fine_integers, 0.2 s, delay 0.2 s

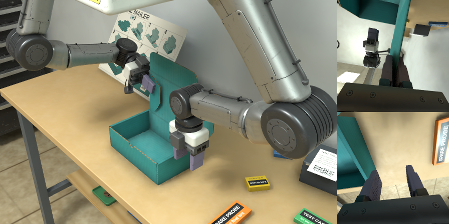R 109 -163 117, 0 -2 -100, 1 -100 2, 51. L 210 114 180, -2 -94 -34, 100 -2 0, 8. Base. Camera -448 -766 773, 53 66 -53, 77 -63 0
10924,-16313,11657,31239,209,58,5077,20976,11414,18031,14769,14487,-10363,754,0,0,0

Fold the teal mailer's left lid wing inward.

7927,-27600,10785,31346,1105,50,7599,20948,11412,17936,14776,14525,-10349,515,1,1,3
